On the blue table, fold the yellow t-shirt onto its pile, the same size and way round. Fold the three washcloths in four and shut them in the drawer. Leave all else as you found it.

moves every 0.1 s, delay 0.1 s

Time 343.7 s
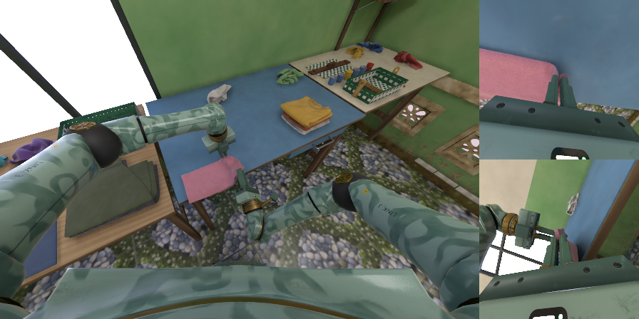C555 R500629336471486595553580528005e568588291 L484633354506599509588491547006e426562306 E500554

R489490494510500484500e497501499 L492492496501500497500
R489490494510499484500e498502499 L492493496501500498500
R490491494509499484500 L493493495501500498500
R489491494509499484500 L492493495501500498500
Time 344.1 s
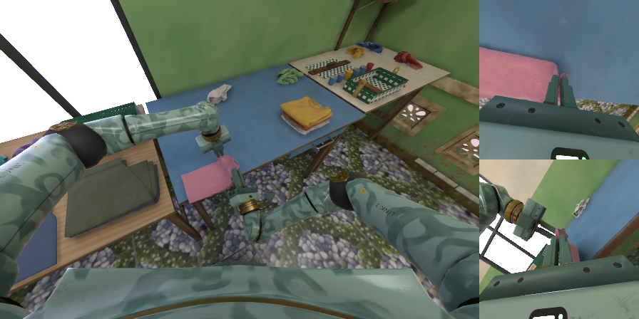C555 R495624333467480592570560538005e566587292 L481630352509599511587486547006e418561305 E500554

R488492494509500484500e496499501 L491494495501500498500
R488493494509500484500e498502498 L491495495501500498500
R489494493509499484500e498501499 L491496495501500498500
R488496493509499484500e495498502 L491497495501500498500
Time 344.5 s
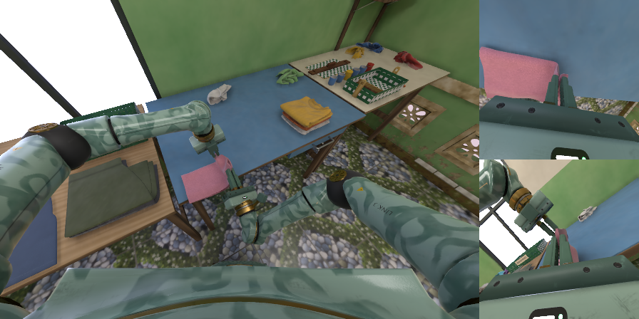C555 R490621331462477590582536544005e565587293 L477627350513598513587483547006e412560303 E500554

R487497493509499484500e494499502 L491497494501500498500
R486496493509500483500e495499501 L490497494501500497500
R486496492509500484500e496500500 L490497494
R486497492509499484500e495500500 L490498494501500498500
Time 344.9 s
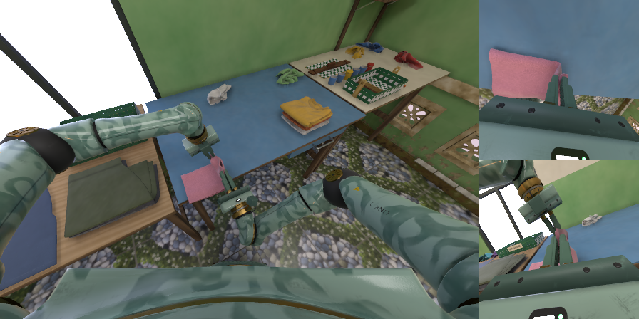C555 R484620328456476586588508547005e562586293 L472626348516598514586479546006e405560300 E500554

R487499492509499484500e496501499 L490499495501501497500
R487500492509499484500e495501499 L490500495501501497500
R487501492509499484500e495502498 L490501494501500498500
R487502492509499484500e495501499 L490501494501500498500
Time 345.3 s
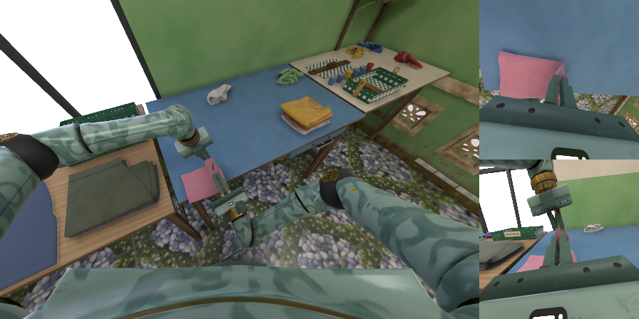C555 R478620324450476583586481547005e560587293 L468626346520597516586475545006e399560296 E500554

R488503492509500484500e495502498 L491502494501500498500
R488504493509500484500e495502498 L491503495501500498500
R488505493509499484500e496502498 L491503495501500497500
R488506492509499483500e495502498 L491503495502500497500
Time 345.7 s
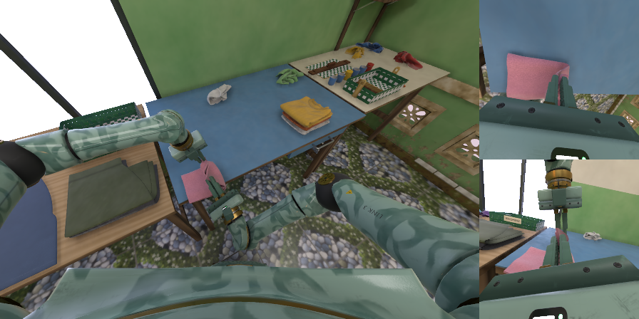C555 R473621321444478580579455542005e558588292 L464627344523596517585472545006e394560293 E500554

R488507492509500483500e496503497 L491504495502500497500
R489507493509500484500e495503498 L491505495501500498500
R490509493509499484500e495502498 L492506495501500498500
R490510493509499484500e496502497 L493506495501500498500
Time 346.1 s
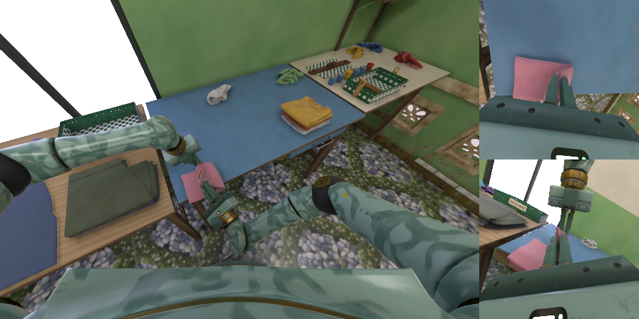C555 R468624318439481577564432534005e556589290 L460629342526595519584468544006e390561288 E500554

R490511493508499484500e497505494 L492507495502500498500
R490512493508500484500e496505494 L492508496502500497500
R491514493509500484500e495506493 L492510496502500497500
R491517493509499483500e494507493 L493511496502500496500
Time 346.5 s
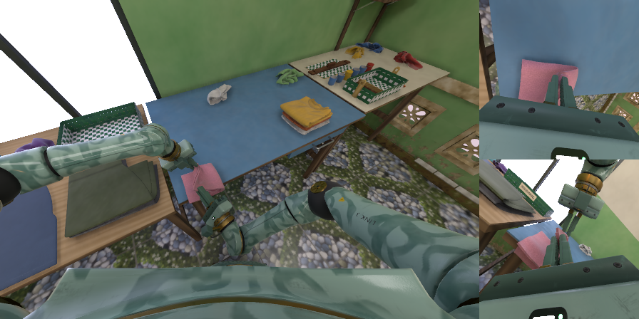C555 R463630316436487575546414524005e554591288 L456633340530593522582463544006e386563284 E500554

R491520493509499483500e493508490 L493513496502500496500
R491520493508499485500e493510487 L493514496502500496500
R494516495506500488500e496509489 L495511497502500497500
R496511497504500492500e497506494 L497507498
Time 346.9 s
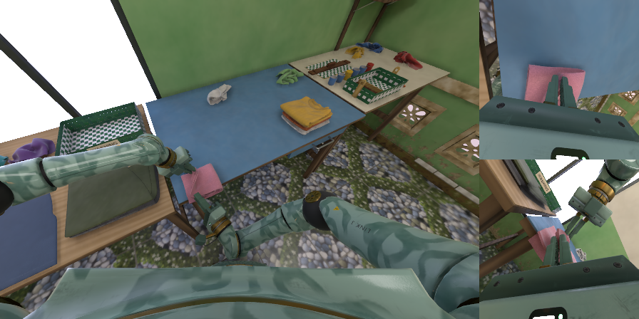C555 R459639313433493574524404513005e551595283 L453639338535591524580458542006e383565279 E500554

R498505498e499502497 L498504499
hold
L500500500
hold
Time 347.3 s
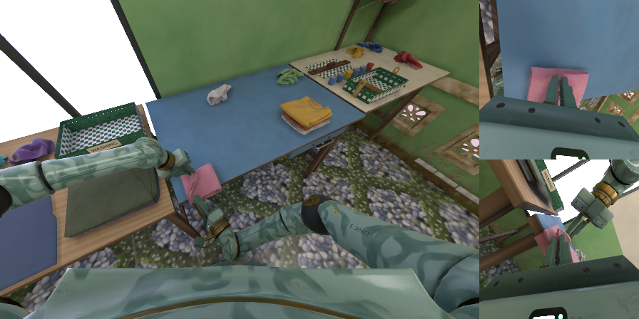C555 R459640313433494574520402510005e550597281 L453640338536590525580457542006e383566278 E500554

hold
hold
R500501498502500496500 L498501500
R499503497503499493500 L497502500499500502500
R498504497503499493500 L497502500498500503500
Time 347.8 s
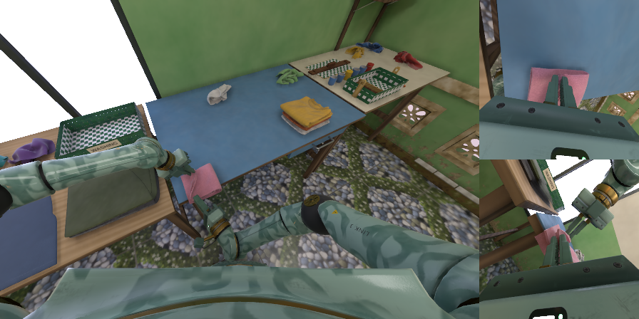C555 R459641313433495574516402509005e550597281 L452640338535590524580457542006e383566278 E500554

R498503497503500494500 L497501500498500503514
R499502497503500496500 L495501498498499504500
R500501498502499497500 L494500497498499505516
L493499496498500505500
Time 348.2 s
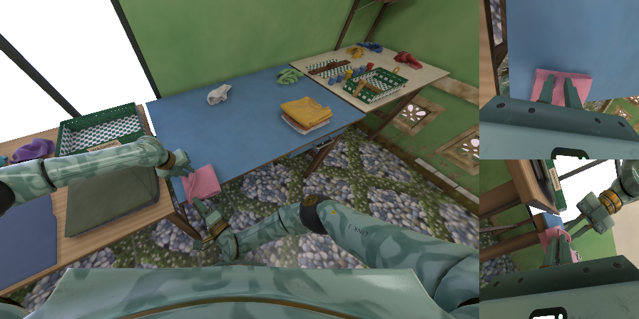C555 R458642312432497573509401504005e549596281 L451641337530593521582463544033e384566279 E500554

R501500500500500499515 L491498494497500506500
R500499500500501500510 L488499492496500506500
R500498500500501500516 L487499493497500506500
R500497499500500500500 L487498493497500506500
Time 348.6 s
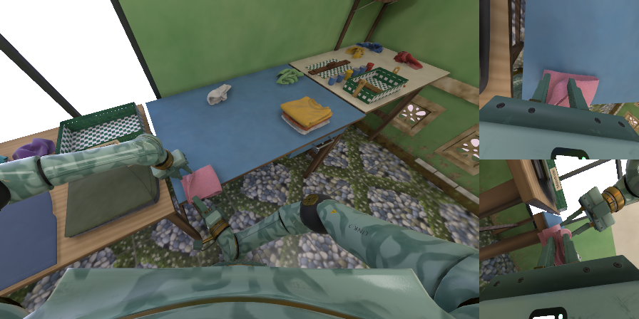C555 R458642312432498574508400504016e549596282 L446641335522596517585472545034e383564280 E500554

R502497498500500500504 L488497493496500507503
R505498494 L489495493496500507500
R508500490 L490492494496500507504
R511501485500500501500 L493488496496500507500
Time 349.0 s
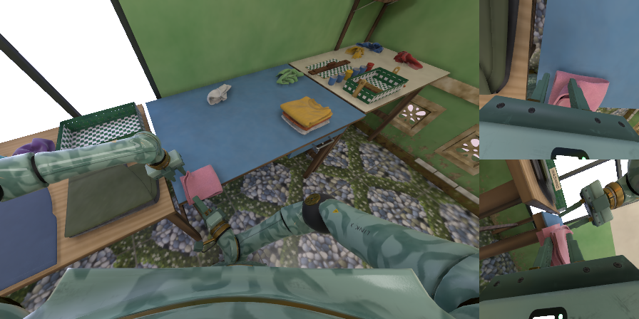C555 R459641310433498574508400504028e550596282 L441639332512598512587483546038e382562280 E500554

R514501483499500503506 L496483498496500507500
R517499481497500505500 L499478499495500508500
R518496480495500508506 L502473500495500508504
R518492482494500512500 L506471503497500506500
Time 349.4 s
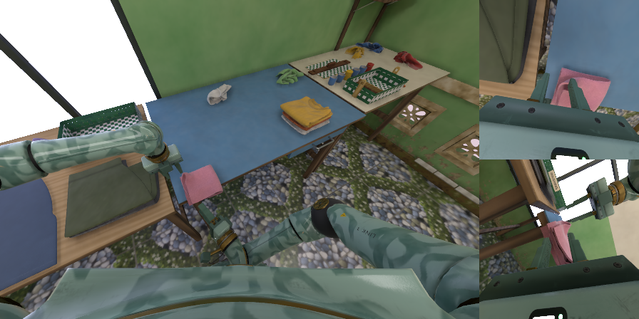C555 R466641302433497574513401508040e556599280 L439631331501600506588496547042e383558283 E500554

R517488485494500513500 L509473504
R511492491496500509500 L506484503
R504497497 L502494501
hold
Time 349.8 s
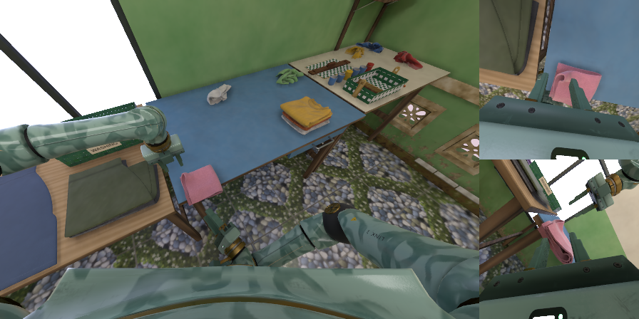C555 R472638297433492574528405515040e563601277 L441622333497600505588500547042e386553288 E500554

hold
R503499500496500502500 L504502501500500500495
R507498501492500503500 L508505502500500500485
R511496503488500505500 L511507504
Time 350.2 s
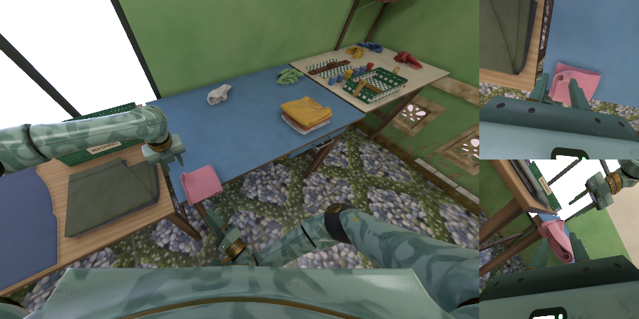C555 R473638297433494574529406519040e565601277 L443623333497600504588500547027e386553288 E500554

R514495503485500507500 L513509505500500500493
R515495502483500507500 L513510505
R515495502483500507500 L511509505500500500496
R515495503483501508500 L509510504
